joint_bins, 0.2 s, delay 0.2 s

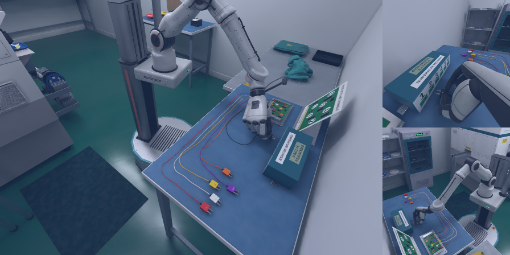R joints 13 44 92 -88 41 151, 766 -287 28, 54 -8 -84, -16 -99 -1, 8, tips 25 45 155, 25 85 157, 9 63 90, -14 59 80, -31 59 72. Torso joints 567. Base. Camera 628 -949 615, -25 67 -70, 92 39 3

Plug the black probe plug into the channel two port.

127 129 127 129 131 127 0 128 128 128 128 128 128 128 128 128 128 128 128 128 128 128 128 128 128 128
